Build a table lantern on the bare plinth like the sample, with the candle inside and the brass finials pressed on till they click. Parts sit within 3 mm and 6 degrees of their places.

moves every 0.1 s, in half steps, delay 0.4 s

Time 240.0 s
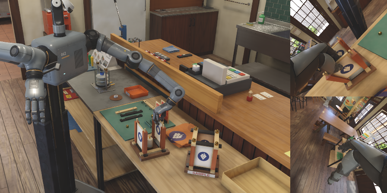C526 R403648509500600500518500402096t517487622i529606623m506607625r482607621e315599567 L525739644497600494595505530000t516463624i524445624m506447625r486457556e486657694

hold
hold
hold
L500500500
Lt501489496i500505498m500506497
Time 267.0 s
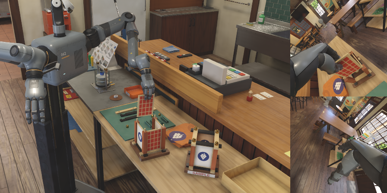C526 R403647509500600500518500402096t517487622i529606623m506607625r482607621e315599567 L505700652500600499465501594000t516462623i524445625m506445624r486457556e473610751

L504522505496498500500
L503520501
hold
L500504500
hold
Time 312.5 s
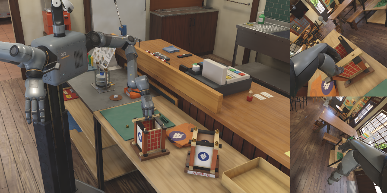C526 R403648509500600500518500402096t517487622i529606623m506607625r482607621e315599567 L505735652501600499462502593019t516472624i525436624m506436625r486457557e472648753

Lt501492498i500504499m500504498
Lt500498500i500501500m500501500
Lt500501500i500499500m500499500
Lt500501500i500498500m500498500
Lt500502500i500498500m500498500
Lt500502500i500497500m500497500
Lt500504500i500496500m500495500r500501502
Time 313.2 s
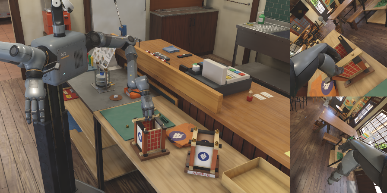C526 R402648509500600500518500402096t517487622i529606623m506607625r482607621e315599567 L506735652501600498462502593021t516473624i525435625m506436625r486457557e472648753

Lm500496500r500501505
Lt501502500r500501505
Lr500501506
L500494500r500501505
L500482500r500501504
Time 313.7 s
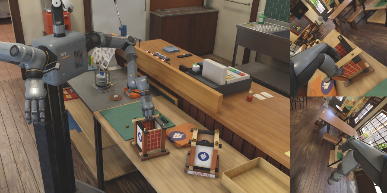C526 R403648509500600500518500402096t517487622i529606623m506607625r482607621e315599567 L506735652501600499462502593029t516476624i526431625m506431625r487458558e472649753

L499468507500496500500
L495460531500488500500r500500501
L491466558500478500500r500500501
L489492581500470500500
L488514593501464502500
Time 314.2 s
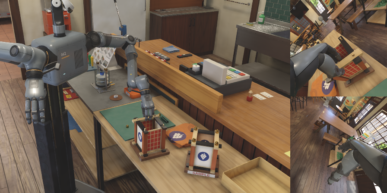C526 R403648509500600500518500402096t517487622i529606623m506607625r482607621e315599567 L506733652501600499462502592031t517477624i526430625m506430625r487460566e472647753

L489524597501464502500
L491526596501464502500
L494526597503462501500
L494524597502462499500
L496524596500464500500
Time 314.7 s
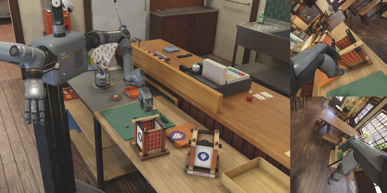C526 R402647509500600500518500402096t517487622i529606623m506607625r482607621e315599567 L503729671500600499439501580031t517477624i526430625m506430625r487460567e462639764

L497526595501464502500
L498526597501462502500
L503524597500462500500e476484510
L505524596500462500500
L506524595500462500500
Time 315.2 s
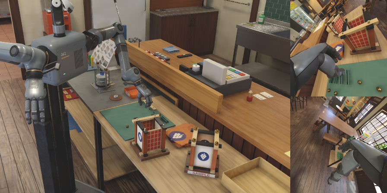C526 R403648509500600500518500402096t517487622i529606623m506607625r482607621e315599567 L502736698500600499416501554031t517477624i526430625m506430625r487460567e451632772

L509526596502462499500
L511524595502462499500
L514524596500462500500e485508505
L515524595500464500500e485512505
L520522595502464499500e487516504
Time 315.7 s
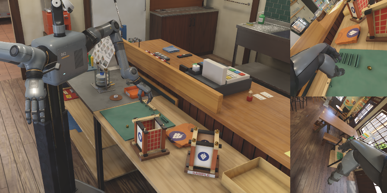C526 R403648509500600500518500402096t517487622i529606623m506607625r482607621e315599567 L504743724500600499402500521031t517477624i526430625m506430625r487460567e443628776

L522524594502462499500
L523526593502462499500
L523532593502464499500
L524548586500466500500
L521564574500470500500
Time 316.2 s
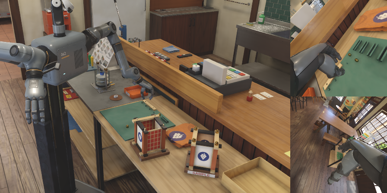C526 R403647509500600500518500402096t517487622i529606623m506607625r482607621e315599567 L509749750500600500401500486031t517477624i526430625m506430625r487460567e438631778

L516576550502480499500e497586484
L510578529502488499500e500584478
L503562512
L500538500
L499516498
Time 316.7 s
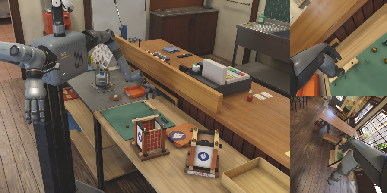C526 R403647509500600500518500402096t517487622i529606623m506607625r482607621e315599567 L515763773500600499410500456031t517477624i526430625m506430625r487460567e435645778

L499504498
hold
hold
hold
L500510500
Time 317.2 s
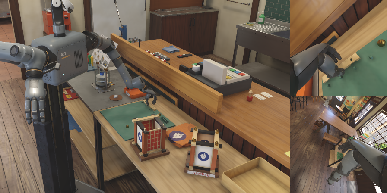C526 R403648509500600500518500402096t517487622i529606623m506607625r482607621e315599567 L515775775500600500412500452031t517477624i526430625m506430625r487460567e435660773

L500518500
L499520498
L500516500
L500510500
hold
hold
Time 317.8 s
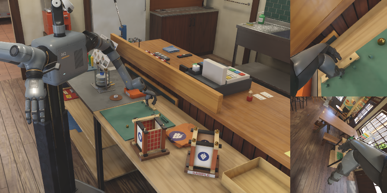C526 R403648509500600500518500402096t517487622i529606623m506607625r482607621e315599567 L515777775500600500412500453031t517477624i526430625m506430625r487460567e434662772

Lt500494500i500505500m500505500
hold
Lt500494500i500505500m500505500
Lt500494500i500505500m500505500
Lt500496500i500505500m500505500
Lt500497499i500501500m500501500
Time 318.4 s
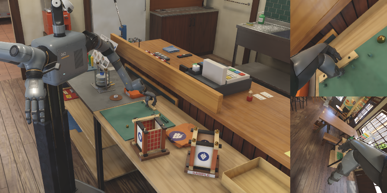C526 R403648509500600500518500402096t517487622i529606623m506607625r482607621e315599567 L515779775500600500412500453031t517477624i526430625m506430625r487460567e434664771

Lt500492498i500502499m500501499r500500499
Lt501488497i500503499m500503498r500500497
Lt501486496i500505498m500505497
Lt501488497m500505498r500500497
Lt501488497i499507498m500506498r500500497
Lr500500497
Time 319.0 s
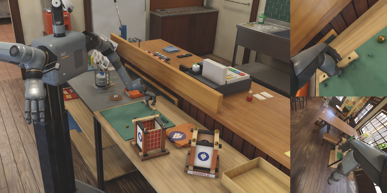C526 R403648509500600500518500402096t517487622i529606623m506607625r482607621e315599567 L515779775500600500412500453021t517473624i525436625m506436625r487460567e434664771

Lr500500497
hold
Lr500499497
hold
hold
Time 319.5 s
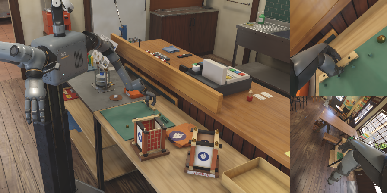C526 R403648509500600500518500402096t517487622i529606623m506607625r482607621e315599567 L515779775500600500412500453019t517472624i525436625m506436624r487460562e434664771

L500486500r500499498
L501468497501502497500
L502444486499506498500
L498428470500510500500e511422526
L499424447500516500500
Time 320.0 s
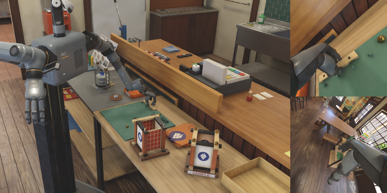C526 R403648509500600500518500402096t517487622i529606623m506607625r482607621e315599567 L515779775500600500412500453019t517472624i525436625m506436625r487459558e434664771

L499428425500522500500
L500438413499526503500
L499446407499530503500
L500456404500530500500e522460496
L499460402500532500500e530468492
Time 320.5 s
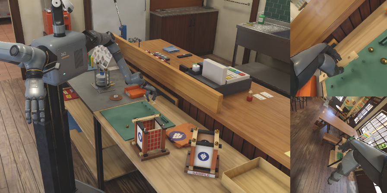C526 R403647509500600500518500402096t517487622i529606623m506607625r482607621e315599567 L515762767502600500408502461019t516472624i525436625m506436625r487458556e435649777

L501464402498532501500e529476490
L499466398498532501500e529484490
L502466399500532500500
L500468400498532501500
L502468399498532501500
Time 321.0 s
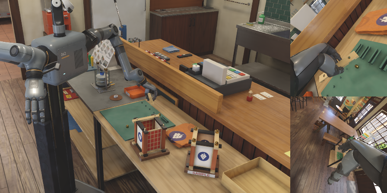C526 R403648509500600500518500402096t517487622i529606623m506607625r482607621e315599567 L515748741501600500401501489019t516472624i525436625m506436625r487458556e441635777

L502468399500532500500
L500468400500532500500
L499468398498532501500
L499466398497532499500
L502466399499532498500
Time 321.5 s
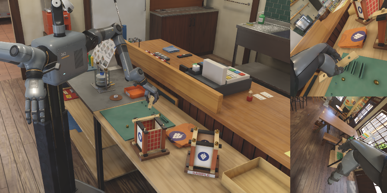C526 R403648509500600500518500402096t517487622i529606623m506607625r482607621e315599567 L515739713501600499402501519019t516472624i525436625m506436625r487458556e448633774

L502466399500532500500
L501468397500532500500e542524468
L502468399500532500500
L502466399500532500500
L499466398500532500500
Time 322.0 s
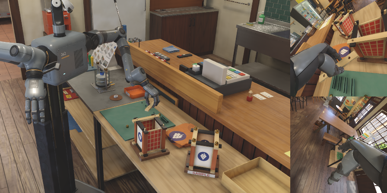C526 R403647509500600500518500402096t517487622i529606623m506607625r482607621e315599567 L515730685502600499412502548019t516472624i525436625m506436625r487458556e455639769

L499468398498532501500
L501472397497532499500
L503480396499532498500
L503492396500534500500
L501504397500532500500
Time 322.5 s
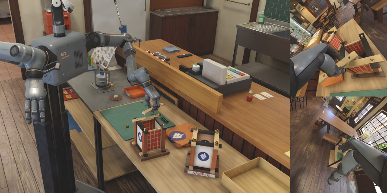C526 R403648509500600500518500402096t517487622i529606623m506607625r482607621e315599567 L514721657501600499431501573019t516472624i525436625m506436625r487458556e467646759

L501528415499526498500e531524427
L501550437499520498500t502488497r500499500
L500550469
L499536494498502501500
L500520504
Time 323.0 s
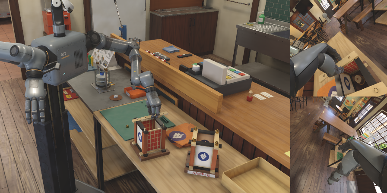C526 R403648509500600500518500402096t517487622i529606623m506607625r482607621e315599567 L514719628501600499456501590019t516472624i525436625m506436625r487458556e479654739

hold
L500500500499500498500
L500500500
hold
hold
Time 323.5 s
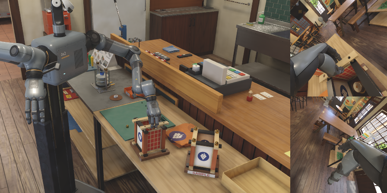C526 R403647509500600500518500402096t517487622i529606623m506607625r482607621e315599567 L514729622500600498463502593019t517472624i525436625m506436625r486457556e481659730

hold
hold
hold
L498502501
L498504501
L498506501
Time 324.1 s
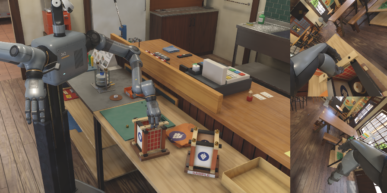C526 R403648509500600500518500402096t517487622i529606623m506607625r482607621e315599567 L514729622501600498463502593019t517472624i525436625m506436625r486457556e481659731

L499508503
L501508502
L500506500
L500504500
hold
